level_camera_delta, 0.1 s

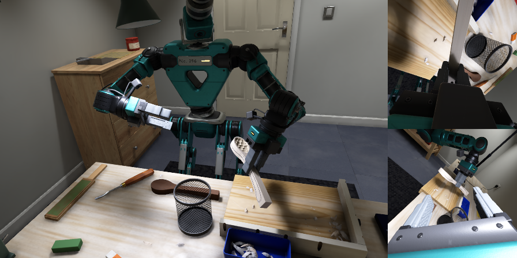R -108 334 704, 94 29 -18, 10 -74 -66, 82. L 133 454 590, -40 91 -10, -88 -41 -24, 19. Camera 608, -4 47 88, 100 8 0

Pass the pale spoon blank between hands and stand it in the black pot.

R507497495501505487500 L472480502508490513482
